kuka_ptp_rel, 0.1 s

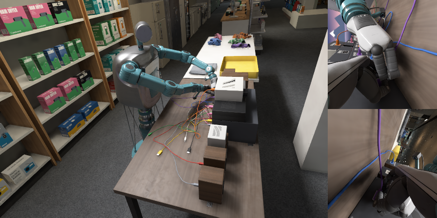R joints 65 -13 -97 50 -16 -25 16, 586 205 44, 90 5 -44, -5 100 0, 12, tips 17 26 106, 18 63 108, 7 44 75. L joints 69 43 -80 72 109 -34 -98, 619 204 39, 58 -3 -81, 6 100 0, 1, tips 20 -35 107, 19 -57 108, 7 -46 62. Torso joints 300. Base. Camera 742 -1279 830, -34 78 -52, 94 33 -12

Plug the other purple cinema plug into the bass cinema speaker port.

R: PTP_REL {A1 -0.03, A2 -0.09, A3 0.03, A4 -0.27, A5 -0.10, A6 0.18, A7 0.08}
R: GRIP(6.5)
R: SET_thumb({thumb_x -0.1, thumb_y 1.3, thumb_z -0.2})
R: SET_index({index_x -0.2, index_y -1.5, index_z 0.0})
L: GRIP(0.0)
